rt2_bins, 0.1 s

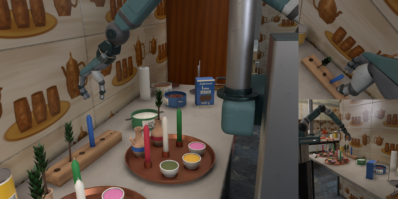R 106 649 263, 2 -2 -100, 7 100 -2, 46, tips 15 16 125, 24 77 126, 7 78 125. Base. Camera -639 168 529, 89 33 -32, 33 -94 -5

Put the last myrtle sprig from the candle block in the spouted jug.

0 115 141 123 129 128 133 130 128 128 128 128 128 128 128 128 128 128 128 128
